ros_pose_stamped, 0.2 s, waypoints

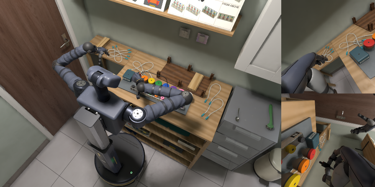R 463 -10 1053, 86 1 -51, -1 100 0, 1, tips 18 35 105, 19 57 108, 7 45 63, -10 43 56, -22 42 50. L 420 308 1149, 0 0 -100, -100 0 0, 96, tips 15 12 123, 21 -106 124, 4 -106 125, -13 -107 122, -28 -104 102. Base. Camera -376 -529 2204, 49 31 -81, 50 -87 -3
right_pose: {position: {x: 0.4634, y: -0.0097, z: 1.0529}, orientation: {x: -0.003, y: 0.868, z: 0.002, w: 0.497}}
right_gripper: {position: 0.0013}
right_thumb: {thumb_x: 0.0184, thumb_y: 0.0348, thumb_z: 0.1054}
right_index: {index_x: 0.0190, index_y: 0.0568, index_z: 0.1076}
right_middle: {middle_x: 0.0065, middle_y: 0.0454, middle_z: 0.0628}
right_ring: {ring_x: -0.0098, ring_y: 0.0430, ring_z: 0.0560}
right_little: {little_x: -0.0219, little_y: 0.0419, little_z: 0.0503}
left_pose: {position: {x: 0.4203, y: 0.3083, z: 1.1492}, orientation: {x: 0.707, y: -0.707, z: 0.000, w: 0.000}}
left_gripper: {position: 0.0960}
left_thumb: {thumb_x: 0.0151, thumb_y: 0.0120, thumb_z: 0.1231}
left_index: {index_x: 0.0211, index_y: -0.1057, index_z: 0.1242}
left_middle: {middle_x: 0.0040, middle_y: -0.1062, middle_z: 0.1253}
left_ring: {ring_x: -0.0125, ring_y: -0.1069, ring_z: 0.1215}
left_little: {little_x: -0.0281, little_y: -0.1044, little_z: 0.1022}
base: {forward: 0.0000, left: 0.0000, turn_left: 0.000}

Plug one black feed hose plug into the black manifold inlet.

right_pose: {position: {x: 0.4564, y: 0.0318, z: 1.0230}, orientation: {x: -0.074, y: 0.805, z: 0.054, w: 0.587}}
right_gripper: {position: 0.0000}
right_thumb: {thumb_x: 0.0198, thumb_y: 0.0512, thumb_z: 0.0969}
right_index: {index_x: 0.0215, index_y: 0.0412, index_z: 0.0964}
right_middle: {middle_x: 0.0066, middle_y: 0.0454, middle_z: 0.0628}
right_ring: {ring_x: -0.0099, ring_y: 0.0430, ring_z: 0.0560}
right_little: {little_x: -0.0211, little_y: 0.0410, little_z: 0.0509}
left_pose: {position: {x: 0.4200, y: 0.3079, z: 1.1493}, orientation: {x: 0.708, y: -0.707, z: 0.000, w: 0.000}}
